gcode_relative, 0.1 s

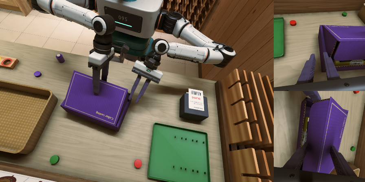R 502 31 995, 41 0 -91, 91 1 41, 66. L 487 189 948, 68 -15 -72, 0 -98 21, 25. Base. Camera 770 248 1555, -47 -9 -88, -32 94 8

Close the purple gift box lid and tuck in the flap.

T1 G91 G1 X-2.6 Y0.5 Z-4.8 A0.2 B-2.7 C0.0 S65.2
T2 G91 G1 X0.0 Y0.0 Z0.0 A0.0 B0.0 C0.0 S25.2
